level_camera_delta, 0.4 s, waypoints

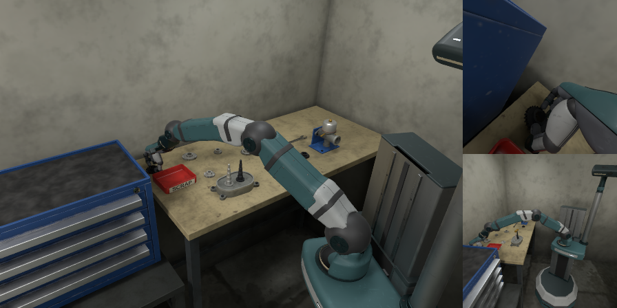R -296 754 1151, -12 99 -7, -65 -3 76, 21, tips 17 22 106, 17 72 107, 6 44 74. Base. Camera 759, 1 51 86, 100 -1 0

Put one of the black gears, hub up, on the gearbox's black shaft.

R500501500500500500495t501505500i501495500m500500501 B500500500
